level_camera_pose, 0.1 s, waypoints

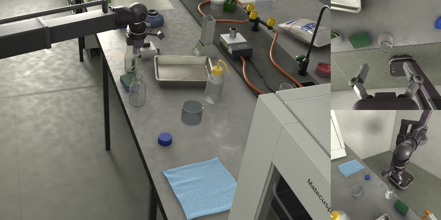R -61 862 1398, 0 100 0, 26 0 -97, 70. Camera 1979, 4 62 78, 100 -6 0
R485716600500600500526500403070

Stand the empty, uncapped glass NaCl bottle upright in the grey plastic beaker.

R485727599500600500524500403070
